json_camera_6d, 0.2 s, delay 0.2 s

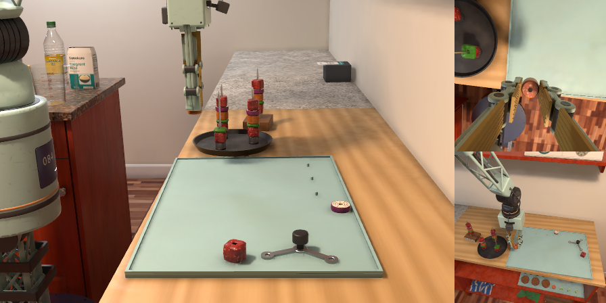R -76 -123 1238, 3 96 28, -8 28 -96, 31. Base. Camera 1308, -3 -95 -30
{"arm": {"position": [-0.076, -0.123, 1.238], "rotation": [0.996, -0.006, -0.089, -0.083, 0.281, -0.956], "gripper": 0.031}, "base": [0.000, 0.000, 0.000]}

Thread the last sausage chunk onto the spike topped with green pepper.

{"arm": {"position": [-0.045, -0.181, 1.312], "rotation": [0.996, -0.004, -0.087, -0.082, 0.299, -0.951], "gripper": 0.029}, "base": [0.000, 0.000, 0.000]}
